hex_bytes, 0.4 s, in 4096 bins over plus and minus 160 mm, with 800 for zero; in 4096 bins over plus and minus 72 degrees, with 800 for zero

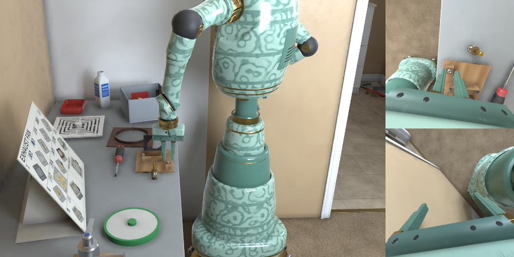R 360 780 2065, 35 94 6, -42 21 -88, 110. L -74 740 1389, 0 100 1, -100 0 3, 19. Base. Camera 1579, 1 41 91, 100 -2 0

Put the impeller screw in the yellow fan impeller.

8008008008008008000007FB7FF87A800800800DA3800800800
